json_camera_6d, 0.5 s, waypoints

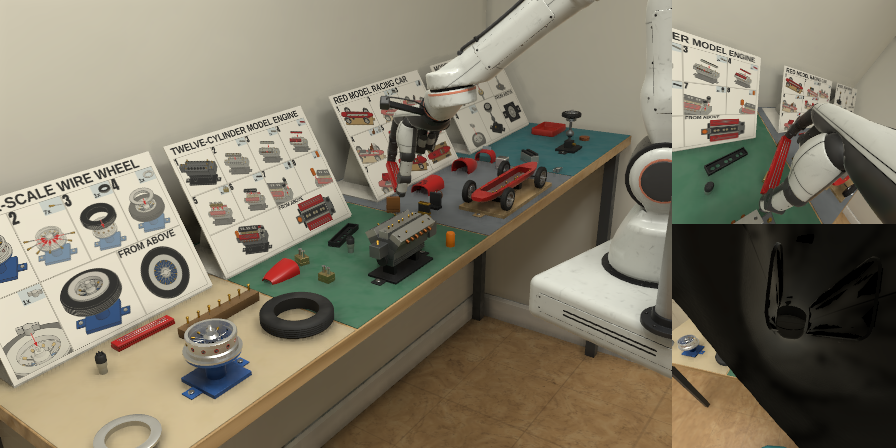R 133 -116 1507, -18 82 54, -8 -56 83, 80, tips 21 -3 177, 21 132 179, 9 64 89, -15 61 79, -31 59 72. Base. Camera 641, -5 -92 -38
{"arm": {"position": [0.133, -0.116, 1.507], "rotation": [-0.980, -0.105, -0.170, -0.084, -0.557, 0.826], "gripper": 0.080, "thumb": [0.021, -0.003, 0.177], "index": [0.021, 0.132, 0.179], "middle": [0.009, 0.064, 0.089], "ring": [-0.015, 0.061, 0.079], "little": [-0.031, 0.059, 0.072]}, "base": [0.000, 0.000, 0.000]}

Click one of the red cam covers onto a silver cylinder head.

{"arm": {"position": [0.167, -0.065, 1.386], "rotation": [-0.842, -0.502, 0.196, 0.448, -0.450, 0.773], "gripper": 0.064, "thumb": [0.022, 0.021, 0.179], "index": [0.022, 0.110, 0.180], "middle": [0.009, 0.064, 0.089], "ring": [-0.015, 0.062, 0.079], "little": [-0.030, 0.059, 0.072]}, "base": [0.000, 0.000, 0.000]}
